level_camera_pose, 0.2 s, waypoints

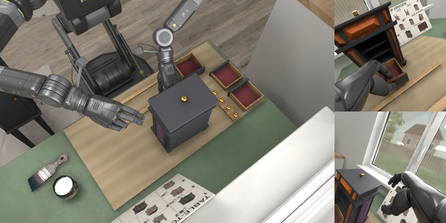R -98 799 360, 60 80 1, 71 -53 -47, 60, tips 15 9 125, 24 84 125, 7 84 126, -10 40 66, -22 39 59. L -11 1026 560, -19 95 -24, -45 13 88, 2, tips 16 -38 124, 22 -55 126, 8 -54 125, -10 -42 57, -21 -38 54. Base. Camera 1887, 1 90 43, 100 -1 0
R476700340560580501571447453060t500500500i500500500m500500500r500500500l500500500 L497756390481595476455513588002t500500500i500500500m500500500r500500500l500500500 B500500500

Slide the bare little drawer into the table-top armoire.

R476700340560580501571448453060 L498756388480595478454511588000t504469485i499515494m497514492r500501501l501500500
